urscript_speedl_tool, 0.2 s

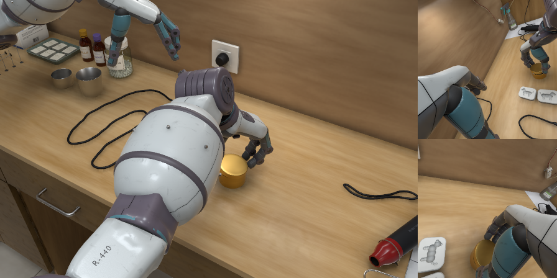R 55 631 666, -16 99 5, 92 13 38, 60, tips 20 15 153, 30 94 154, 6 97 155. L -153 468 843, 0 100 0, -97 0 -24, 119, tips 22 14 152, 30 -130 154, 6 -130 154. Camera 691, 0 65 76, 100 0 0

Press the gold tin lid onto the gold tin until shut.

speedl(in_tool([0.004, -0.006, 0.009, -0.17, -0.12, 0.00]), a=5) # right
rq_move(157) # right
set_thumb([0.000, 0.000, 0.000]) # right
set_index([0.000, 0.000, 0.000]) # right
set_middle([0.000, 0.000, 0.000]) # right
speedl(in_tool([-0.001, 0.000, 0.000, 0.00, 0.00, 0.00]), a=5) # left
rq_move(0) # left
set_thumb([0.000, 0.000, 0.000]) # left
set_index([0.000, 0.000, 0.000]) # left
set_middle([0.000, 0.000, 0.000]) # left
